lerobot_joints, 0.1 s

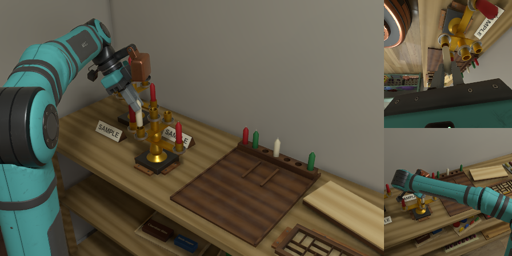R joints -46 0 99 -29 88 105, 543 336 236, 27 -42 -86, 84 55 0, 17. Camera -80 -537 782, 60 62 -51, 71 -70 -2
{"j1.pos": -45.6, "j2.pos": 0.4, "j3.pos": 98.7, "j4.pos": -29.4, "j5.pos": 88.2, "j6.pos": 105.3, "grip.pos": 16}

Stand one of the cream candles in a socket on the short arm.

{"j1.pos": -45.6, "j2.pos": 0.6, "j3.pos": 99.8, "j4.pos": -29.4, "j5.pos": 87.1, "j6.pos": 105.9, "grip.pos": 0}
